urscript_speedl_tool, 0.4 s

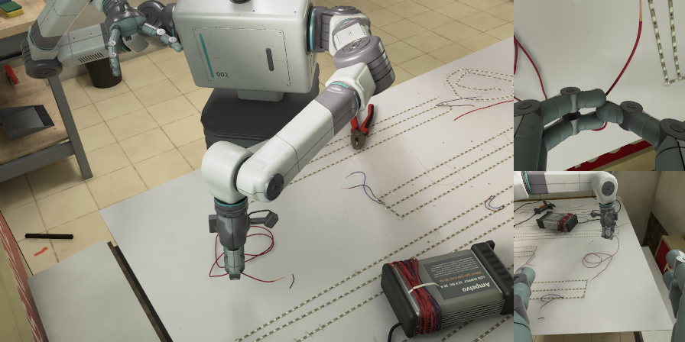R -284 546 1095, 48 37 -79, -86 0 -52, 126, tips 0 -75 146, 12 74 147, -12 74 147. L -103 808 694, -6 99 -13, 7 -13 -99, 0, tips 0 6 130, 12 -3 131, -12 -2 131. Camera 875, -5 63 78, 100 7 0

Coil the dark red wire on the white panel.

speedl(in_tool([0.000, 0.000, 0.000, 0.00, 0.00, 0.00]), a=5) # right
rq_move(0) # right
set_thumb([0.000, 0.000, 0.000]) # right
set_index([0.000, 0.000, 0.000]) # right
set_middle([0.000, 0.000, 0.000]) # right
speedl(in_tool([0.015, 0.005, 0.000, 0.00, 0.00, -0.72]), a=5) # left
rq_move(255) # left
set_thumb([0.000, 0.000, 0.000]) # left
set_index([0.000, 0.000, 0.000]) # left
set_middle([0.000, 0.000, 0.000]) # left
